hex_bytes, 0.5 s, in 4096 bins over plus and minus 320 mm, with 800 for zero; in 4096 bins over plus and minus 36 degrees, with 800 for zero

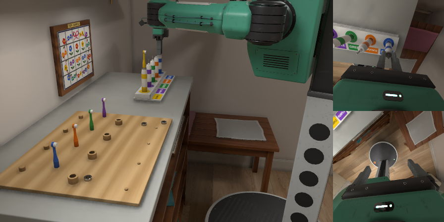R 312 90 1352, 0 100 0, 53 0 85, 110. L -31 285 1511, 0 100 -1, 18 0 98, 18. Base. Camera 426, 1 38 93, 100 -2 0

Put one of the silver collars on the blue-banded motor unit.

8008008008008008000007FE804804800800800AD3800800800
